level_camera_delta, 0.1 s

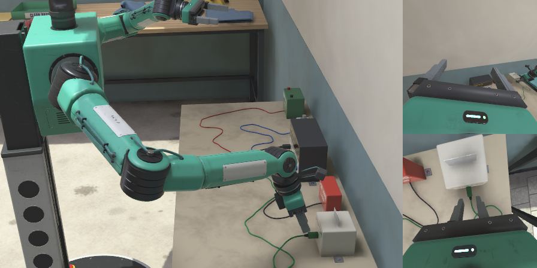R 243 914 1261, 35 94 1, 1 1 -100, 30. L 45 513 1931, 95 7 -31, -32 12 -94, 110. Camera 993, -2 45 89, 100 4 0

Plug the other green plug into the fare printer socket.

R466466499500500494511 L499500500500500500500
